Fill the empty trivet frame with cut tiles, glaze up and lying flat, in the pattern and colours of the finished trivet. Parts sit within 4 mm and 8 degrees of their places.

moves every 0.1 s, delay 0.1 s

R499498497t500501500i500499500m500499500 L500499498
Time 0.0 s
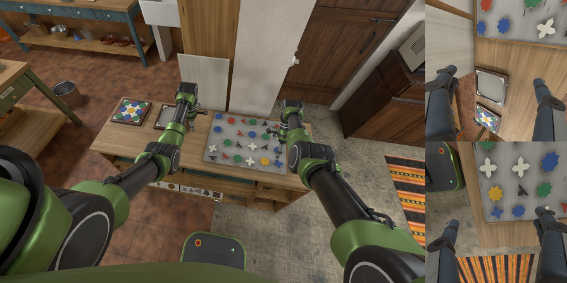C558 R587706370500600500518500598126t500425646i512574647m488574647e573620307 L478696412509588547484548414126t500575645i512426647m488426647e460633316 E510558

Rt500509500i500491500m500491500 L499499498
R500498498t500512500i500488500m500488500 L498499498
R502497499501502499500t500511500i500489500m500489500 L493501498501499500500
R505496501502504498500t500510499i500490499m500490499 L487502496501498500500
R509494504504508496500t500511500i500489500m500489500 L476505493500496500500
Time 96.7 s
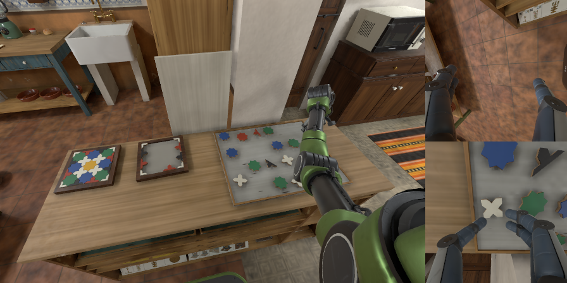C548 R627659414498600499405498469031t500475645i512524647m488524646e581619329 L374714239456590505589545490126t500575645i512426647m488426646e468659230 E488547

hold
hold
hold
hold
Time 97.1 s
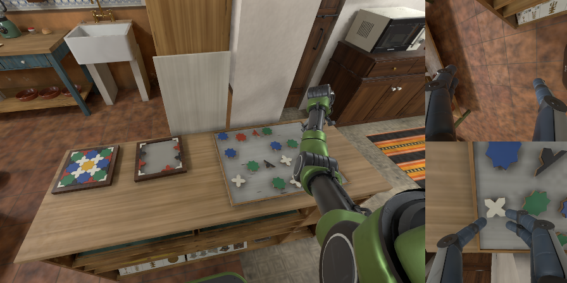C547 R622660416498600500405498468031t500475645i512524647m488524646e577620331 L371716240456590504589544491126t500575645i512426647m488426646e465660231 E488547

hold
R500499499
hold
hold
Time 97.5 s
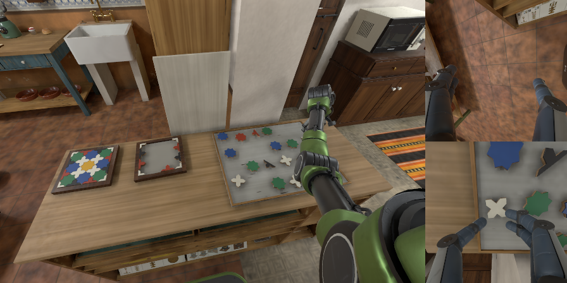C547 R622656415498600499405498468031t500475645i512524647m488524646e577615329 L372711238456590504589544491126t500575645i512426647m488426646e466656229 E488547

R498503496
R497509493
R496517493
R497520495
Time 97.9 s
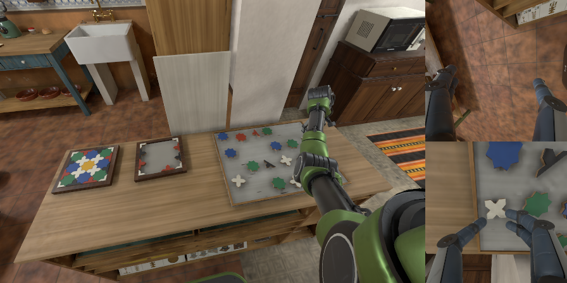C547 R622662416498600499405498468031t500475645i512524647m488524646e577621330 L371716240456590504589544491126t500575645i512426647m488426646e466660231 E488547

R498519497
R499514498
R499508499
Rt500504500i500495500m500496500
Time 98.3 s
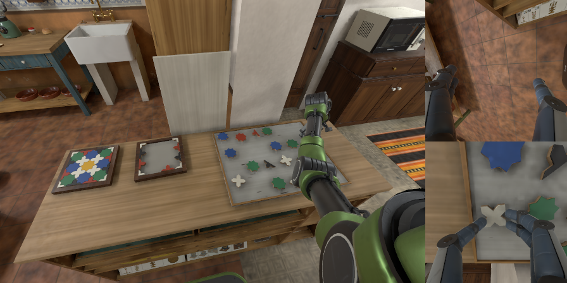C547 R621668415498600499405498468031t500475645i512524647m488524646e576624329 L371716240456590504589544491126t500575645i512426647m488426646e466660231 E488547

Rt500505500m500495500
Rt500505500i500495500
Rt500504499i500496499
Rt500510496i500492497m500493498
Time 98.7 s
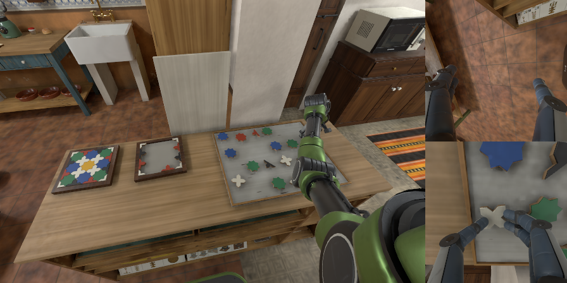C547 R621669415498600500405498468024t500479646i512520647m488520646e576624329 L371716240456590504589544491126t500575645i512426647m488426646e466660231 E488547

Rt500513495i500490496m500491497
R500498499t500511496i500491497m500492497
R500491498t500508497i500493498m500494498
R499483498t500507498i500494498
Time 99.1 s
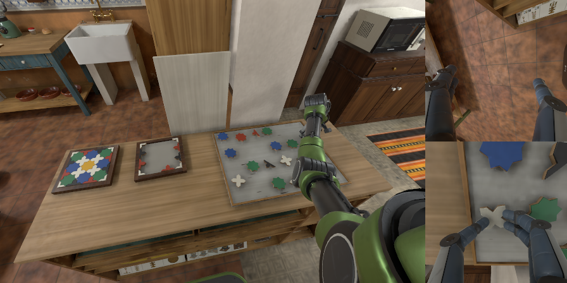C547 R621669415498600499405498468023t500480645i512519646m488520647e576624329 L371716240456590504589544491126t500575645i512426647m488426646e466660231 E488547

R496478498m500495498
R491478498
R478482495500499500500
R464487492500497500500
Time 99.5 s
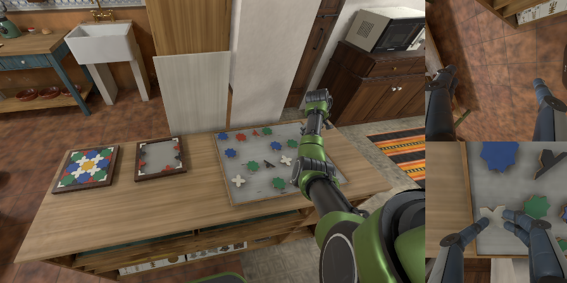C547 R620663414498600500405498468023t500480645i512519646m488520646e576624329 L371716240456590504589544491126t500575645i512426647m488426646e465660231 E488547

R445493489500495500500
R430496486500494500500
R419498484500493500500t500508497i500493498m500494498
R414499482499492500500t500509497i500492498m500493498
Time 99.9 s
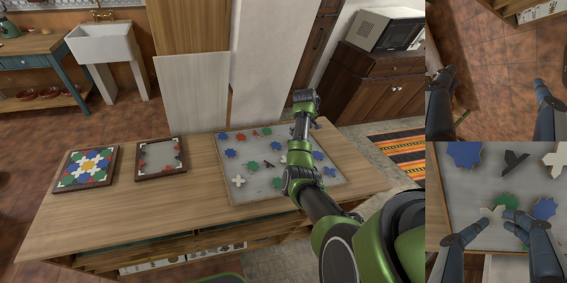C547 R602661411499600500407499463023t500480645i512519646m488520646e568631326 L371716240456590504589544491126t500575645i512426647m488426646e465660231 E488547

R412499482499492500500t500511497m500492498
R411499482499491500500i500491497
R411499482500490501500
R411499482500490501500t500509496i500492497
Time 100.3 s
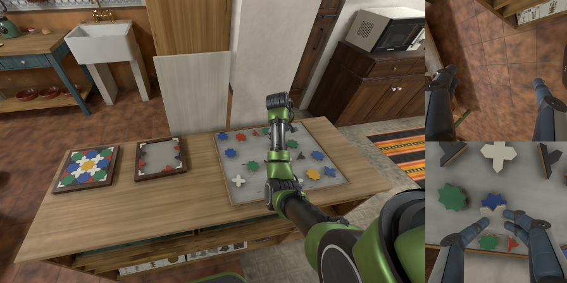C547 R573661405499600500411499454022t500480645i512519647m488520647e555639320 L371716240456590504589544491126t500575645i512426647m488426646e466660231 E488547

R412500482500489501500t500508497m500493498
R412500482499489500500i500493498m500494498
R412499483499488500500
R412499482499488500500t500507498i500494498
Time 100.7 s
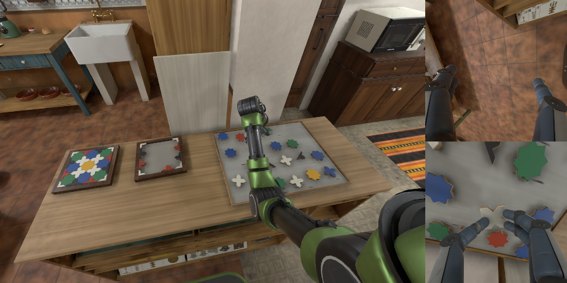C547 R544661400499600499417499444022t500480645i512519647m488520647e543643314 L371716240456590504589544491126t500575645i512426647m488426646e466660231 E488547

R412499482500488501500t500506498i500495498m500495498
R412499482500488501500
R412499482500489501500i500494498
R412500482500489501500
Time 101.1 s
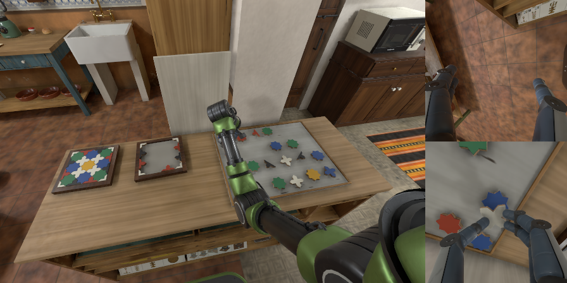C547 R514661394499600499426499433023t500480645i512519647m488520646e531644311 L371716240456590504589544491126t500575645i512426647m488426646e466660231 E488547

R412500482500489501500t500507498
R412499482500489500500i500493498m500494498
R413499482500489500500t500509497m500493498
R413499482500490501500t500507497m500494498
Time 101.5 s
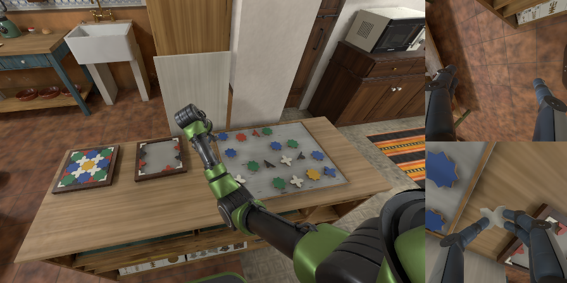C547 R485661389500600499435499424023t500480645i512519647m488520646e518640309 L371716241456590504589544491126t500575645i512426647m488426646e466660231 E488547

R415501483500490501500t500509497m500493498
R420502484500491501500i500492498
R432504486500493501500t500511496i500491497m500491497
R446504488500495501500
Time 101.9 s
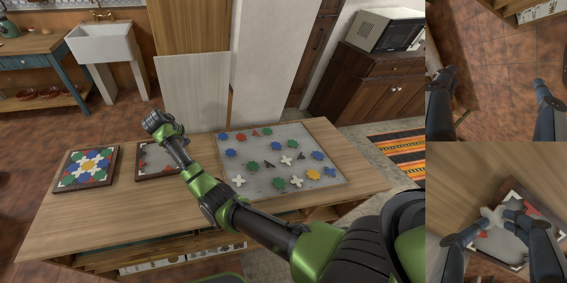C547 R457662383500600498444499417023t500480645i512519647m488520646e504633309 L371716241456590504589544491126t500575645i512426647m488426646e466660232 E488547

R464504492500497501500
R479502495
Rt500509497i500492497m500493498
Rt500507498i500493498m500494498
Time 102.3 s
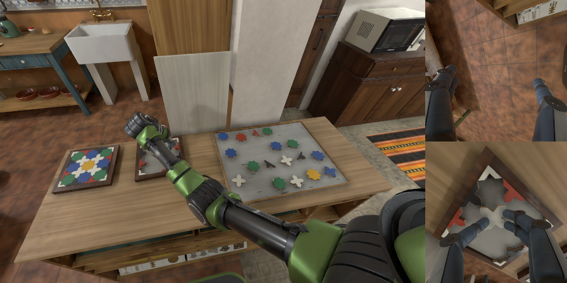C547 R445663381500600498447498415023t500480645i512519647m488520646e497627309 L372716241456590504589544491126t500575645i512426647m488426646e466660232 E488547

hold
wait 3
R503500499
hold
hold
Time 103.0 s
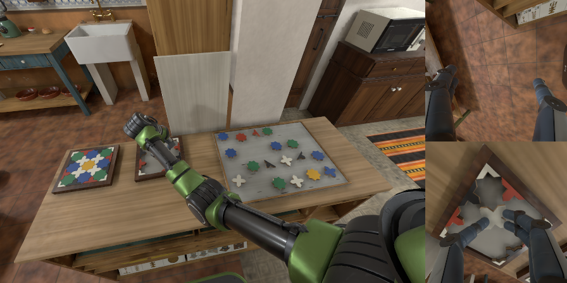C547 R444663381499600498447498415023t500480645i512519647m488520646e496626309 L372716241456590504589544491126t500575645i512426647m488426646e466660232 E488547

R502499500
hold
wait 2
R501503500
R501507501501501500500
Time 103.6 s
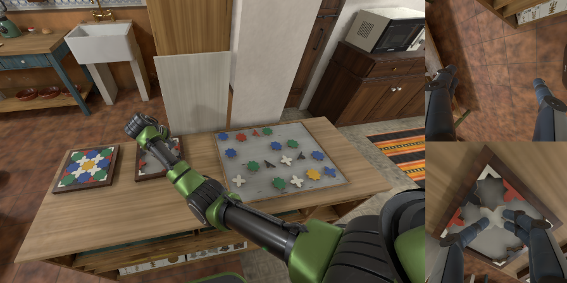C547 R445663381499600498447498415023t500480645i512519647m488520646e497627309 L372716241456590504589544491126t500575645i512426647m488426646e466660232 E488547

R501510501501502500500
R501510500
R501508499
R501506499
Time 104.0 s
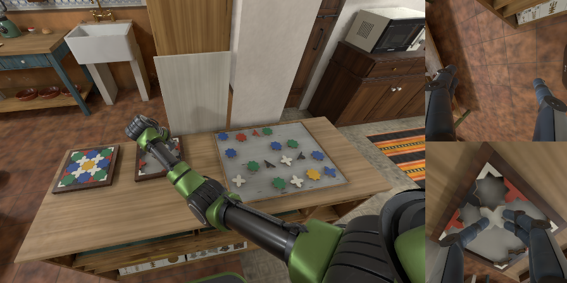C547 R445666382499600499446499416023t500480645i512519647m488520646e497627308 L372716241456590504589544491126t500575645i512426647m488426646e466660232 E488547

R501504499
R501503500
hold
hold
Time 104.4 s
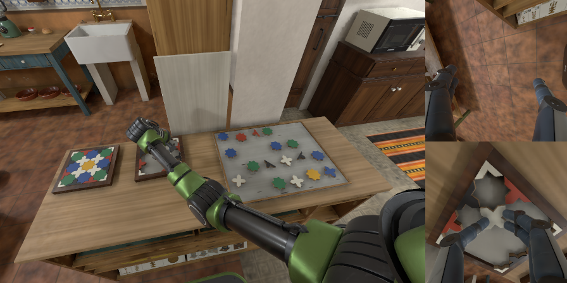C547 R445668381499600499445499416023t500480645i512519647m488520646e497627308 L372716241456590504589544491126t500575645i512426647m488426646e466660232 E488547

R501499499
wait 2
Rt500506498i500495498m500495499
Rt500502499i500498499m500498499
Rt500498500i500502500m500502500
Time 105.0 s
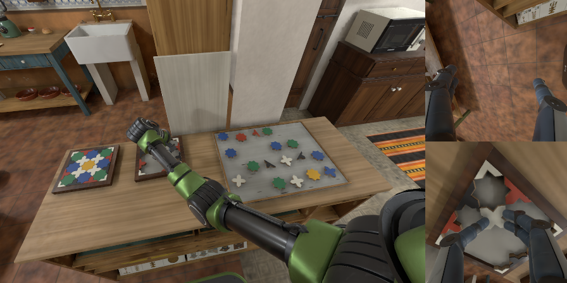C547 R445669381499600499445499416023t500480645i512519647m488520646e497627308 L372716241456590504589544491126t500575645i512426647m488426646e466660232 E488547

Rt500496501i500504500m500503500
Rt500496501
hold
R501498500t500499500i500501500
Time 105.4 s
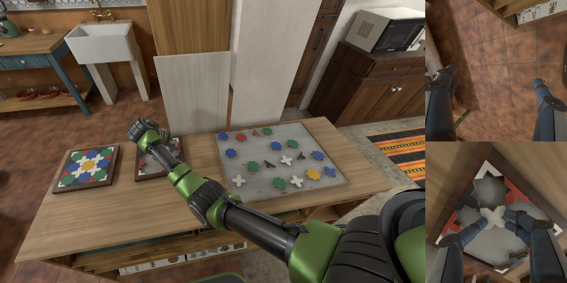C547 R445669381499600499445499416029t500476646i512523647m488522646e497627308 L372716241456590504589544491126t500575645i512426647m488426646e466660232 E488547

R501496500
R502493500t500492500i500508500m500509500
R505490500
R515488504m500507500
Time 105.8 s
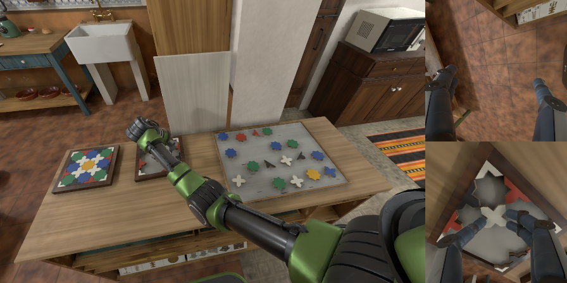C547 R445667382499600499445499416037t500472646i512526647m488527646e497627308 L372716241456590504589544491126t500575645i512426647m488426646e466660232 E488547

R529486509500499500500
R547487517
R566489525500500500500
R581493530
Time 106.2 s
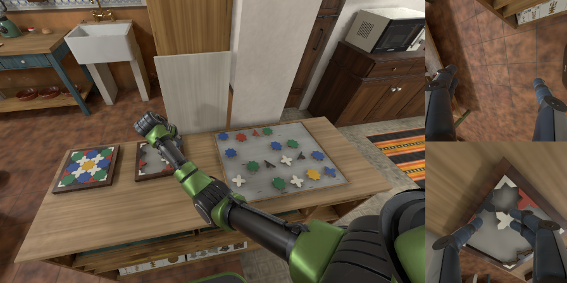C548 R459662384499600499445499416046t500468646i512531647m488531646e505628307 L375715239456590505589544490126t500575645i512426647m488426646e470659230 E488547

R591496534500501500500
R596498535
R598499535500502500500
R598499535
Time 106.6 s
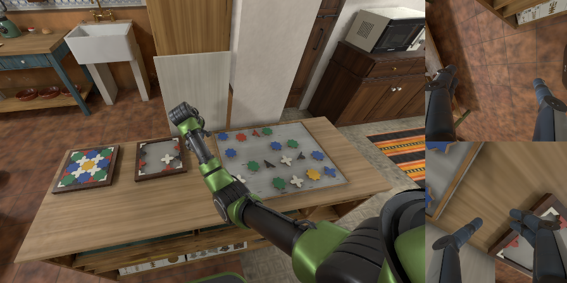C547 R484662397499600499445499416046t500468646i512531647m488531646e515636313 L371716241456590504589544491126t500575645i512426647m488426646e466660231 E488547

R598499535
R598499534500501499500
R598499534
R598499534501501499500
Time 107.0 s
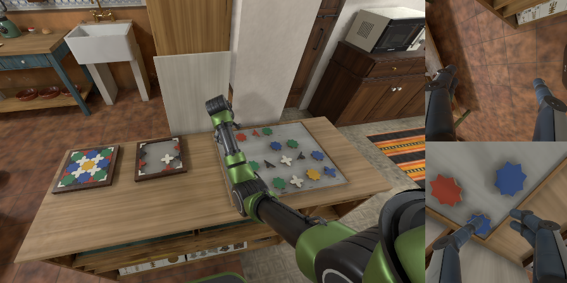C547 R516662409499600498444498417046t500468646i512531647m488531646e529638318 L371716240456590504589544491126t500575645i512426647m488426646e466660231 E488547

R598499534501501500500
R596499534
R594500534
R584501532501499500500
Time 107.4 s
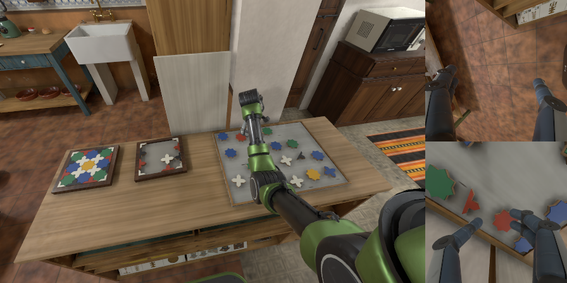C547 R549662421499600499443498418046t500468646i512531647m488531646e543634324 L371716240456590504589544491126t500575645i512426647m488426646e466660231 E488547

R570502528
R550502522
R530501514501499499500
R515500508
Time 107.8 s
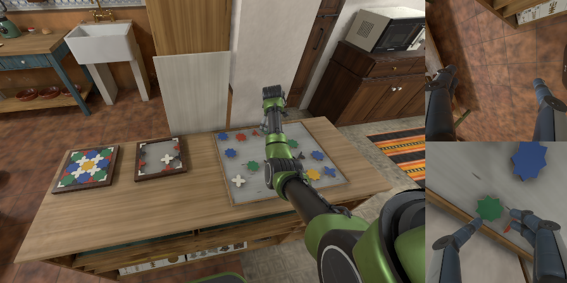C547 R571663430498600499444498417046t500468646i512531647m488531646e555626331 L371716240456590504589544491126t500575645i512426647m488426646e466660231 E488547

hold
hold
R500499499500500500500
hold
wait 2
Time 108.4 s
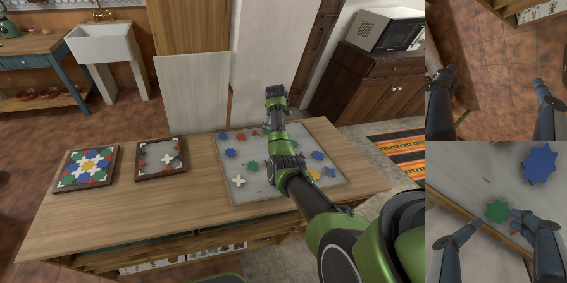C547 R573663431499600499445499417046t500468646i512531647m488531646e557624333 L371716240456590504589544491126t500575645i512426647m488426646e466660231 E488547

hold
R499499499
R498499499
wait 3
R500507498
R501515497500501500500
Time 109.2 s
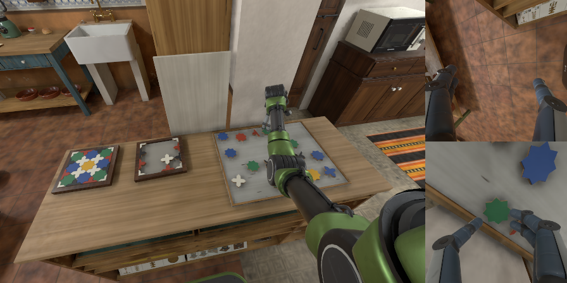C547 R573663431499600499445499417046t500468646i512531647m488531646e556624333 L371716240456590504589544491126t500575645i512426647m488426646e466660231 E488547

R501518497
R501514498
hold
R500503499t500505500i500496500m500496500
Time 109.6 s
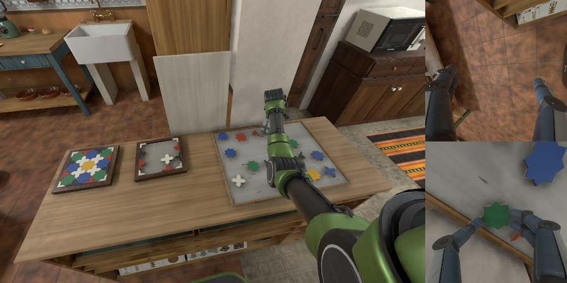C547 R573668431499600499444498417046t500468646i512531647m488531646e556625332 L371716240456590504589544491126t500575645i512426647m488426646e466660231 E488547

Ri500495500m500495500
Rt500505500i500495500
Rt500503499i500498499m500499499
Rt500508498i500494499m500495499
